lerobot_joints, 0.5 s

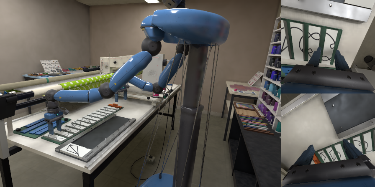R joints -31 23 93 0 -115 31, 491 27 997, 0 0 -100, 0 100 0, 94. L joints 42 37 52 0 -90 -28, 502 592 910, -1 -1 -100, -23 97 0, 45. Torso joints 777. Base. Camera -491 1052 1422, 58 -77 -25, -79 -61 5
{"right_j1.pos": -30.6, "right_j2.pos": 22.5, "right_j3.pos": 92.6, "right_j4.pos": 0.0, "right_j5.pos": -115.1, "right_j6.pos": 30.6, "right_grip.pos": 100, "left_j1.pos": 41.8, "left_j2.pos": 37.3, "left_j3.pos": 52.0, "left_j4.pos": 0.0, "left_j5.pos": -89.8, "left_j6.pos": -28.2, "left_grip.pos": 48, "t1.pos": 776.6, "forward.pos": 0.0, "left.pos": 0.0, "turn_left.pos": 0.0}

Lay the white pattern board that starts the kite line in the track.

{"right_j1.pos": -30.6, "right_j2.pos": 22.6, "right_j3.pos": 92.4, "right_j4.pos": 0.0, "right_j5.pos": -115.1, "right_j6.pos": 30.6, "right_grip.pos": 100, "left_j1.pos": 41.7, "left_j2.pos": 40.2, "left_j3.pos": 43.8, "left_j4.pos": -0.1, "left_j5.pos": -84.0, "left_j6.pos": -28.0, "left_grip.pos": 48, "t1.pos": 776.5, "forward.pos": -0.1, "left.pos": -0.1, "turn_left.pos": 0.0}
